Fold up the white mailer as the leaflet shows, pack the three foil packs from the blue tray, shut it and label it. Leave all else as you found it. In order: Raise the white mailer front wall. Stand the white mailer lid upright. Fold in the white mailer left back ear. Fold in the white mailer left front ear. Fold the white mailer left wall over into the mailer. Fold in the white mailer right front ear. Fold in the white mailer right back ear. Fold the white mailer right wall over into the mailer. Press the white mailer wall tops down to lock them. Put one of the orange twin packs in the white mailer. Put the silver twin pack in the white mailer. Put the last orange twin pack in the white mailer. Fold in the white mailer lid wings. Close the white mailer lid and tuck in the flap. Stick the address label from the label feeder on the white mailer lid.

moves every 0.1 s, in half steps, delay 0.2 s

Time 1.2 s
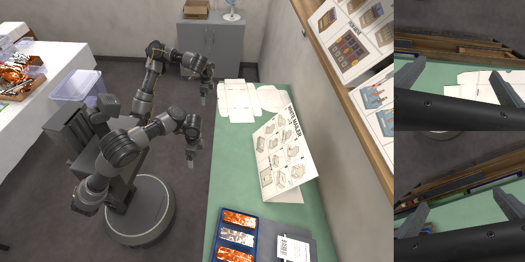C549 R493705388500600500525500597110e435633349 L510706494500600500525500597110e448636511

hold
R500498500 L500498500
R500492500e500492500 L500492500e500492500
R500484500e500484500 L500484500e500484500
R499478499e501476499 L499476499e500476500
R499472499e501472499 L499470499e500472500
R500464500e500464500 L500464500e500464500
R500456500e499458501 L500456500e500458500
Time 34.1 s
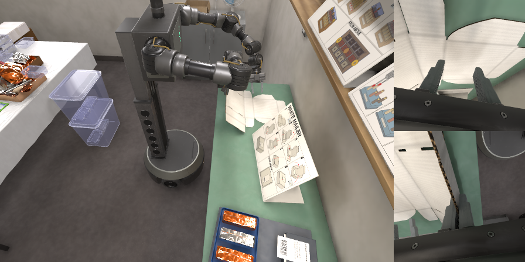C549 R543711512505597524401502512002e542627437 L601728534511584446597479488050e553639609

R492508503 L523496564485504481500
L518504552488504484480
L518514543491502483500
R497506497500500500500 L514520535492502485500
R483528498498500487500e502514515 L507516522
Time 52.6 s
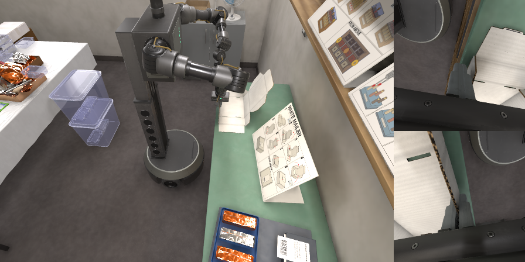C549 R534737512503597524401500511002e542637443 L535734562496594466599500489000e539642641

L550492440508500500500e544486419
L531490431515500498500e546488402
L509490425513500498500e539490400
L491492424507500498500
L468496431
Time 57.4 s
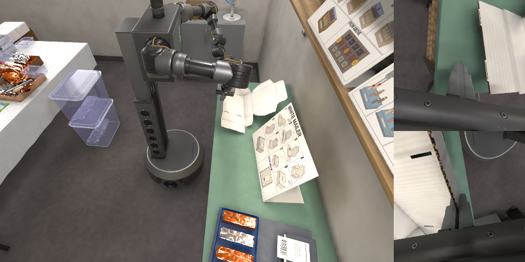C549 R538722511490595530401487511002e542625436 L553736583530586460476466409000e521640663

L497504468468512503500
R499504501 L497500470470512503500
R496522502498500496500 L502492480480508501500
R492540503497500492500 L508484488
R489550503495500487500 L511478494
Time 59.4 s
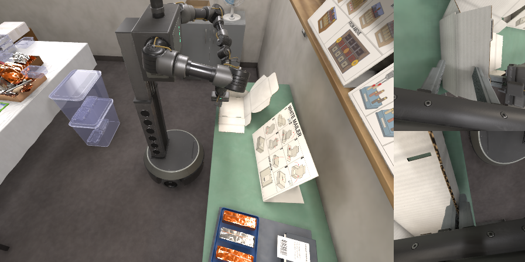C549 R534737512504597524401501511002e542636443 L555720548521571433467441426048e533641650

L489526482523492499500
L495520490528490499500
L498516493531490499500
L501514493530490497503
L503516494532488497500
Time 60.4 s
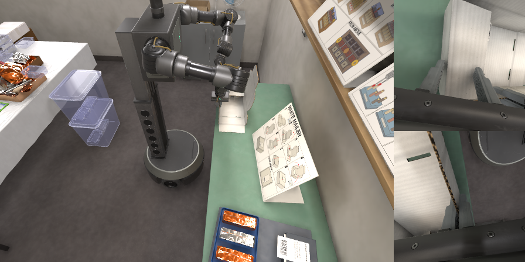C549 R534737512503597524401501511002e542637443 L552727539533590470479476405050e552637612

hold
hold
L503514503511496499496
L503524500521492498492
L504532498524492497500
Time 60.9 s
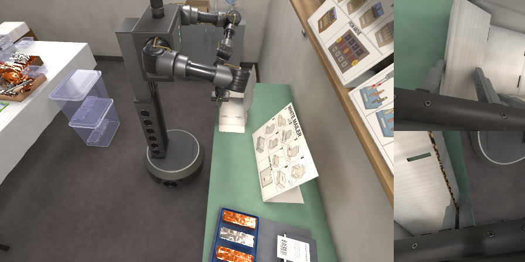C549 R534737512503597524401501511002e542637443 L552729539535592480483485403051e555635602

L504538498518494498496
L501544501
L501546501
L500532503
L500516503499500501487
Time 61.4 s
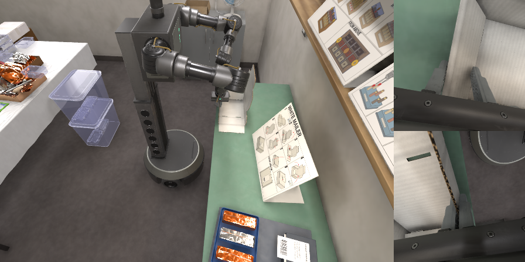C549 R534737512504597525401501511003e542637443 L553736540538593496488500401040e555638587

L500506506
L499504504499500501490
L499504510500500500490
L499506513501500501490
L501506511503500500490
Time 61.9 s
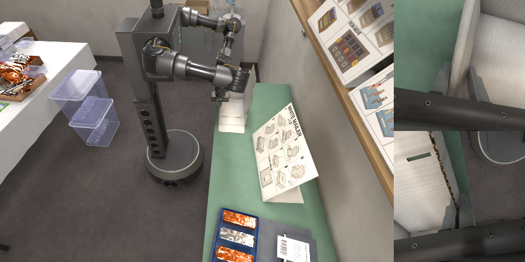C549 R534737512503597525401501511002e542637443 L553739541537593495488499401026e554641589

L500508508504500501490
L500508506506500500490
L500508503506500500492
L499508499504500501494
L499508499501500501495
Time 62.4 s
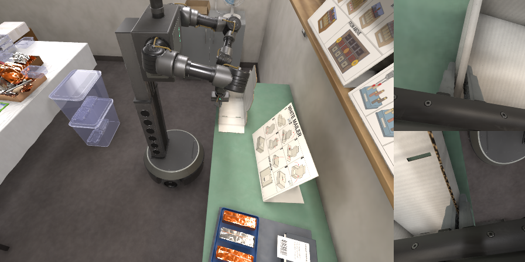C549 R534737512503597525401501511002e542637443 L553739543538592494489498401012e554641592

hold
hold
hold
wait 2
L498516496
L498522496
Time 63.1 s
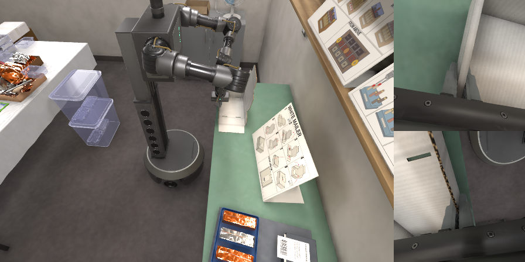C549 R534737512503597525401501511002e542637443 L554739543538592496489500401009e554640591

L498524496
hold
hold
hold
R501502501499500501514 L498516496
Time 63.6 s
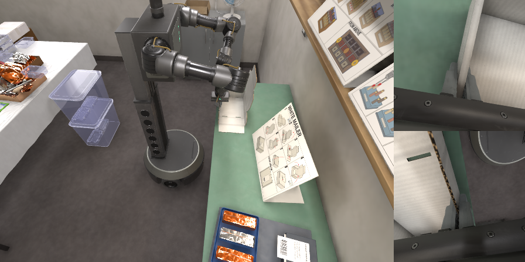C549 R534737512504597525401501511002e542637443 L554739543538592496488500401009e554641591

R501502501499500501516 L498508496
hold
hold
hold
R501492499
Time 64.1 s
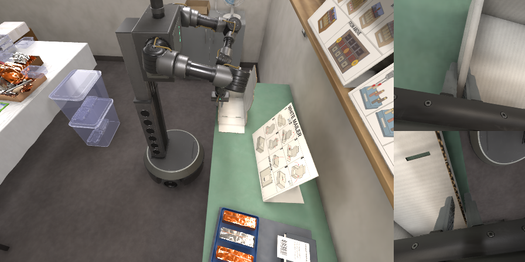C549 R534737512503597524401500512018e542637444 L554739543538592496489500401009e554641590

R503456494501500501500
R499420486503500500482
R491426468506500500500e496440451
R478456447506500500500 Le500498497
R467482421507500501500
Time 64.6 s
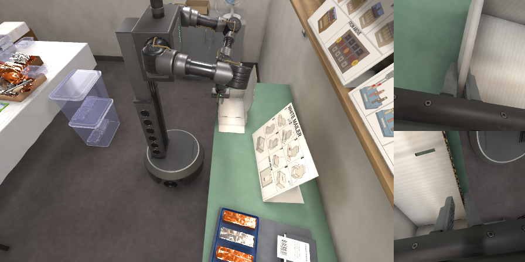C549 R534726511503597525401501511018e543631441 L553739543538592496489500401009e554641591

R459494403508500500500
R458510394508500500500
R466526398507500501500
R479552416506500500500e430540398
R488568433506500500500
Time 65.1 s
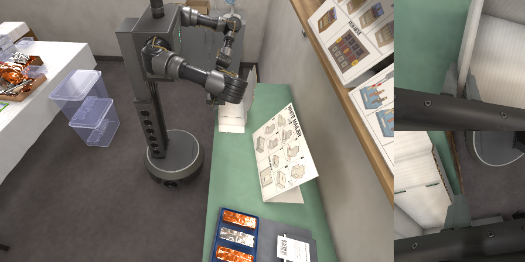C549 R525724489504595531401501512000e533628416 L553739543538592496489500401009e554640590

R495552461
R499522483
hold
hold
hold
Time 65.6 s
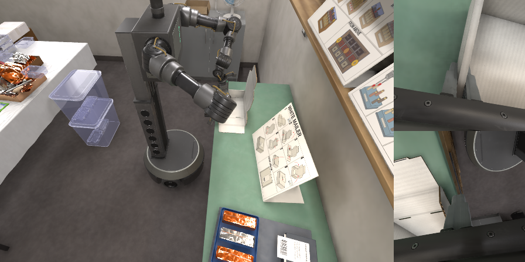C549 R523734477504594534401500511000e521636400 L553739543538592496489500401009e554640590

hold
R503500500
R504500501
hold
hold
hold
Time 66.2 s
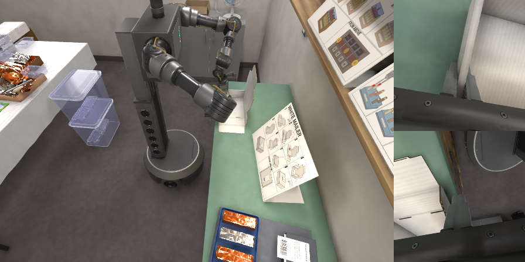C549 R523734478504594534401500512000e521636400 L553739543538592496489500401009e554640590

R533500503
R561500507500498500500
R577498519
R571494532497500500500
R560492550490500502500e557480577
R547492562485500502500e565476597
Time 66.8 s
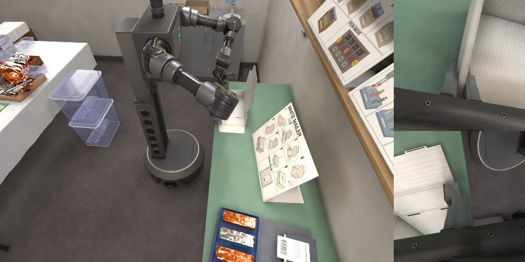C549 R532734479504594534401500511000e524635403 L553739543538592496489500401009e554640590

R526492572486500501500
R508492575
R484496574
R470500565
R477500544
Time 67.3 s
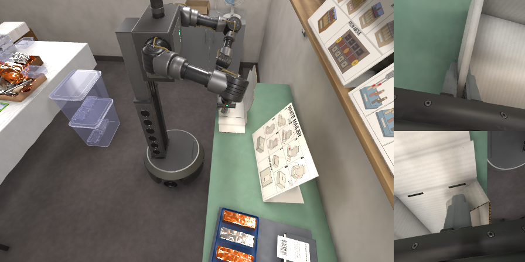C549 R542732494503597526401500511000e537632424 L553739543538592495489500401009e554640590

R492500515
R509502481
R518502457e488490465
R526500445e485484454
R527500444501500499500
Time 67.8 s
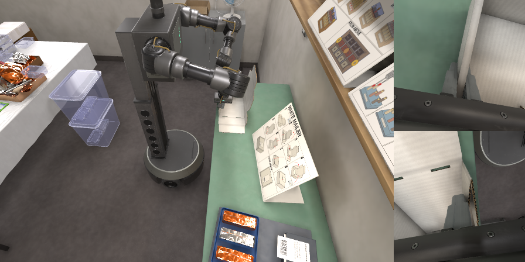C549 R538732502503597526401500511000e539633431 L553739543538592495489500401009e554640590

R525500439504500487500
R524500435507498474500
R526498429511498467500
R532498426513498465500
R539500419511498467500e417514395
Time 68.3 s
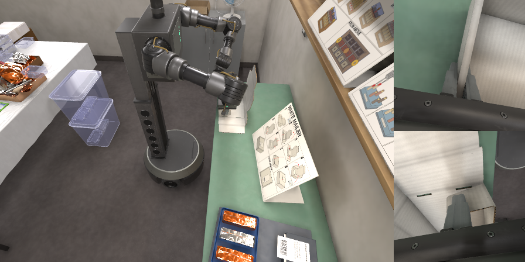C549 R544732489508596527401506511000e533632415 L553739543538592495489500401009e554640590

R543502414511496470500e417512410
R554500411511496473500
R561502418510496474500
R578502444509496476500
R591506472508496480500
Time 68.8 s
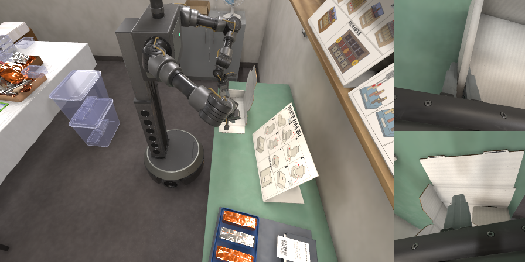C549 R554732467535586538406534510000e513635392 L553739543538592496489500401009e554640590

R595506497508496483500e521516522
R583508513505496486500
R559510545504498490500
R530510574
R486508574
